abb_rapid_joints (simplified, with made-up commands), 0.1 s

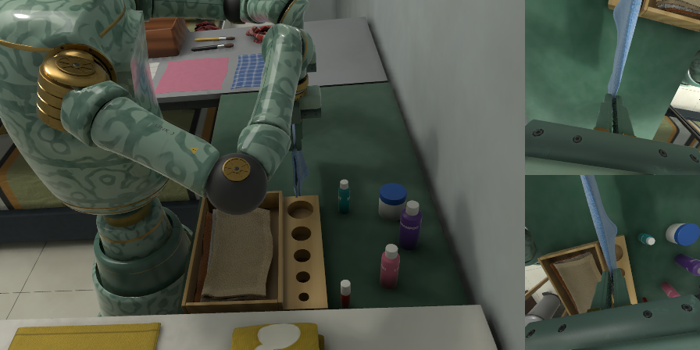R joints 74 38 -62 115 130 -139 42, 436 -164 969, 0 0 -100, 99 -16 0, 6. L joints 81 15 -71 96 124 -134 26, 465 35 963, -1 1 -100, -99 17 1, 4. Torso joints 309. Base. Camera 343 -954 1537, 2 78 -63, 99 -11 -10
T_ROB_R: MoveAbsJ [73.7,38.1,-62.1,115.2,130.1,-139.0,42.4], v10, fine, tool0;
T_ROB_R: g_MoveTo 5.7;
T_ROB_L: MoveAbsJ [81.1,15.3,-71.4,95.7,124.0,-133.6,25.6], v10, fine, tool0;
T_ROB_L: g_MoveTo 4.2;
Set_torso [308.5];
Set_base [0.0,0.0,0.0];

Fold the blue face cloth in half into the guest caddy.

T_ROB_R: MoveAbsJ [72.4,43.5,-60.3,117.5,130.7,-138.3,38.9], v300, fine, tool0;
T_ROB_R: g_MoveTo 7.3;
T_ROB_L: MoveAbsJ [82.0,10.5,-72.9,92.9,123.0,-132.3,27.0], v200, fine, tool0;
T_ROB_L: g_MoveTo 1.2;
